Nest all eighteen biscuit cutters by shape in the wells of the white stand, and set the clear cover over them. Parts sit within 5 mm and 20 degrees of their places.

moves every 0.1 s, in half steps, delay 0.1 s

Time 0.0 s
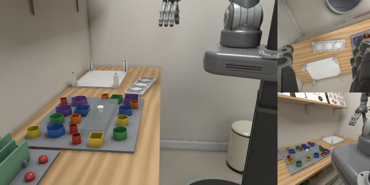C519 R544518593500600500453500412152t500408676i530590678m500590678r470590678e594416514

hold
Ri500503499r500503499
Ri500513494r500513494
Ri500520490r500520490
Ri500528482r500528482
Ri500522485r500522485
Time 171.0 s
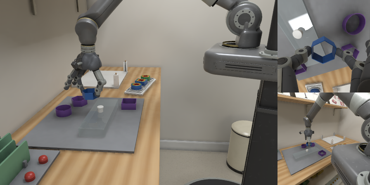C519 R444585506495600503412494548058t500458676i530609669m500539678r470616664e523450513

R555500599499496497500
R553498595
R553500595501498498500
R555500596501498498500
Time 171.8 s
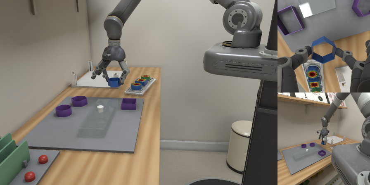C519 R469585549495600502410495543058t500458676i530609669m500539678r470616664e541445535

R555500596501496498500
R553500595501496498500
R552500597500496500500
R554500598
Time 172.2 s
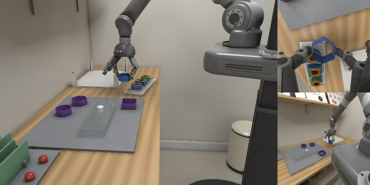C519 R480585570495600503408495540058t500458676i530609669m500539678r470616664e550446545

R556500598500498500500
R553500595500496500500
R553500595
R555500596501498498500
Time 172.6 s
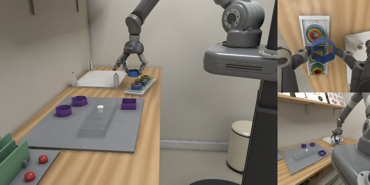C519 R492585592495600502407495537058t500458676i530609669m500539678r470616664e559449554

R555500596501496498500e543526541
R554504594500496500500e541530543
R550514586
R539526570502498501500
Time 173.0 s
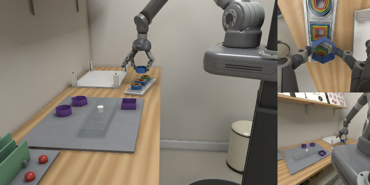C519 R504586613495600502406495535058t500458676i530609669m500539678r470616664e567455563

R525532547
R513530525
R503522507
R500510500500498500500
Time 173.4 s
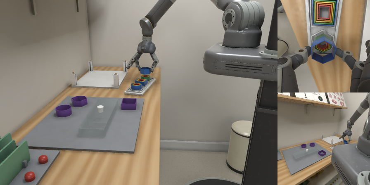C519 R509593622495600502406495534058t500458676i530609669m500539678r470616664e568461567

hold
hold
hold
R499506497
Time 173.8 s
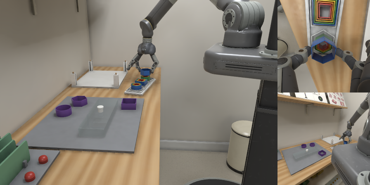C519 R509593622495600502406495533058t500458676i530609669m500539678r470616664e568461567

R499514497
R498518499
R497520501
R498524499
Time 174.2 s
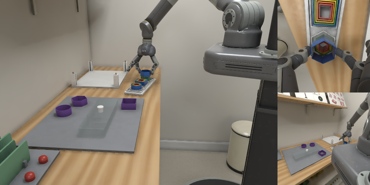C519 R509596621495600502406495533058t500458676i530609669m500539678r470616664e567464568

R500526500
R500524500
R500522500
R500518500
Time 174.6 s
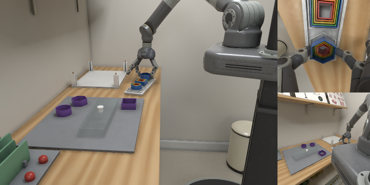C519 R509602621495600501406495534058t500458676i530609669m500539678r470616664e565467569

R502512501
hold
hold
hold
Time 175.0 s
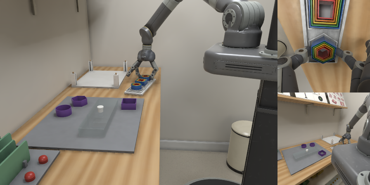C519 R509604621495600502406495533058t500458676i530609669m500539678r470616664e565468570

Rt500502500m500497500
Rt500501500m500499500
Rt500498500m500501500
Rt500497500m500503500
Rt500496500m500504500
Rt500492500i500504497m500509500r500502498
Rt500492500i500510493m500509500r500505496
Ri500512491r500506495
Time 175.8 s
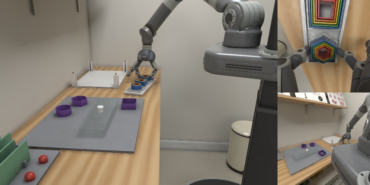C519 R509604621495600502406495533070t500452676i530610668m500545678r470616665e565468570

R500500500498500499500i500511492r500508493
Ri500507494
R500490500
R500472500i500501499r500504496
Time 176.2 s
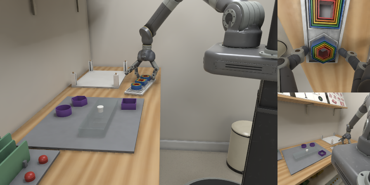C519 R509604621496600501406495534079t500448676i530623658m500550678r470621660e565468570

R499448497i500503497
R498428496500498500500i500503497r500505496
R494412491500496500500i500505496
R484404480500496500500e513446468
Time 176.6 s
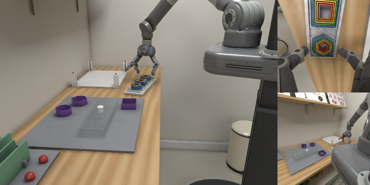C519 R509591621495600501406495532079t500448676i530620661m500550678r470623659e568458565

R468424461500496500500r500501499e500454467
R448462436498496499500e479470470
R433490419498496499500e463482472
R429500417501496498500e459488471
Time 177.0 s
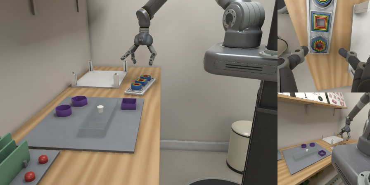C519 R500578610495600501405495530079t500448676i530623658m500550678r470625657e565450558

R432500414500496500500
R432500414500496500500
R432500417500496500500
R430500416498494499500
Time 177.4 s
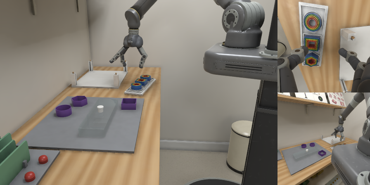C519 R487578594495600502404495527079t500448676i530623658m500550678r470625657e558449553

R432500417
R432500417500496500500
R432500417501496503500
R430500416499496502500
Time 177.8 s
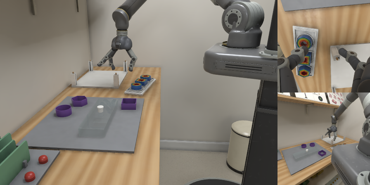C519 R471578576496600501403496524079t500448676i530623658m500550678r470625657e547449546

R432500417500496500500
R432500417500496500500e457514470
R432500417500494500500
R432500417
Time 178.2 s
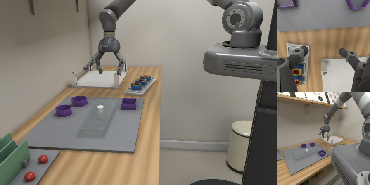C519 R456578557496600501402496521079t500448676i530623658m500550678r470625657e538451539

R430498416501496503500
R432500414501496503500
R432500417499496502500
R432500417500494500500
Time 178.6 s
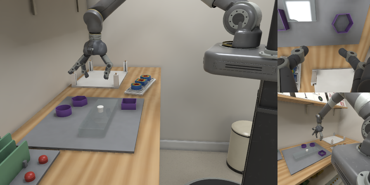C519 R439578536495600501402495518079t500448676i530623658m500550678r470625657e525457528

R432500417
R430500416499496502500
R431500418499496502500
R431500418501496503500e456548453
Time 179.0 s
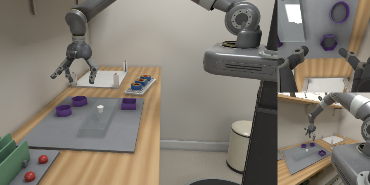C519 R424578517496600500401496514079t500448676i530623658m500550678r470625657e514466517

R438514423501496503500
R449540435502496501500
R464562456500496500500
R480572480499496502500
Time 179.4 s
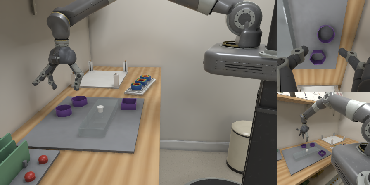C519 R412584502496600501401496511079t500448676i530623658m500550678r470625657e505480507

R493562496501496503500
R502544501
R502524501
R502512501
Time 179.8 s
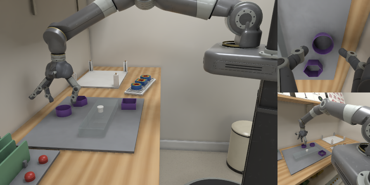C519 R410596500495600501401495509079t500448676i530623658m500550678r470625657e503486506

hold
hold
R500498500
hold
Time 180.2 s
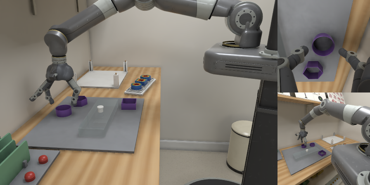C519 R410597500495600501401495509079t500448676i530623658m500550678r470625657e503486506

R499502502
R499512502
R502524501
R500530500
R500528500
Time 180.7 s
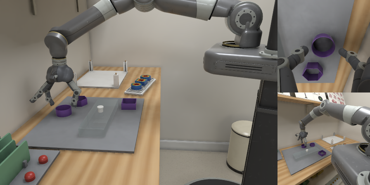C519 R410600500495600501401495509079t500448676i530623658m500550678r470625657e503489506

R500526500
R500518500
R500510500
hold
